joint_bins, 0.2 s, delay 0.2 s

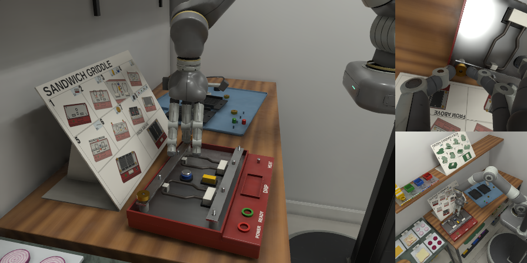R joints -24 42 2 94 -16 51 -87, 594 250 946, 1 0 -100, -19 98 -1, 19, tips 0 -23 175, 30 106 170, 0 20 178, -30 106 172. Torso joints 830. Base. Camera 403 980 1301, 20 -89 -42, -97 -23 3

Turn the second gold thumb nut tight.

116 129 112 128 143 130 188 30 128 121 130 128 133 125 128 138 131 128 128 128 128 128 128 128
